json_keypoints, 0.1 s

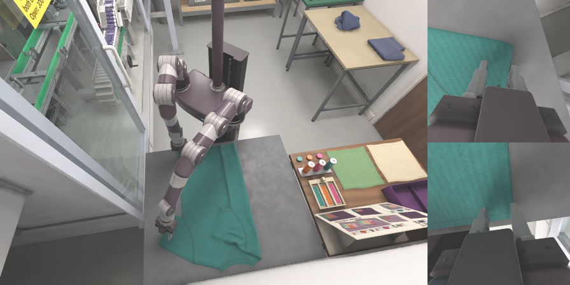R 292 -16 168, 0 0 -100, 73 -68 0, 40. L 693 242 178, 42 10 -90, 24 -97 0, 40. Base. Camera 653 532 1302, -41 -33 -85, -61 79 -1
{"right": {"points": [292.2, -16.3, 288.2, 270.4, 4.1, 168.1, 314.3, -36.8, 168.2]}, "left": {"points": [643.6, 229.4, 286.1, 700.6, 212.6, 177.7, 686.4, 270.5, 177.7]}, "base": [0.0, 0.0, 0.000]}

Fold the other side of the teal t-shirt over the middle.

{"right": {"points": [292.2, -15.8, 276.4, 270.4, 4.8, 156.4, 314.2, -36.3, 156.5]}, "left": {"points": [641.7, 232.8, 272.6, 698.7, 216.1, 164.2, 684.5, 273.9, 164.2]}}
